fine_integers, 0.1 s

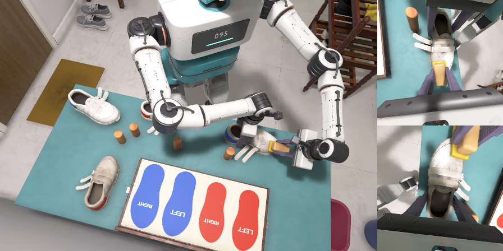R 403 30 39, 0 0 -100, 82 -57 0, 75. L 516 135 72, -40 -7 -91, -78 54 31, 33. Base. Camera 659 -340 961, -37 18 -91, 37 93 3
40273,2974,3926,27784,14606,-88,7545,51567,13464,7179,13269,-23914,-1907,3279,0,0,0

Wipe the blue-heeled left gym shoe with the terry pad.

40457,3003,3881,27875,14529,57,6641,48630,9655,8177,13209,-23901,-1981,0,-8,2,1
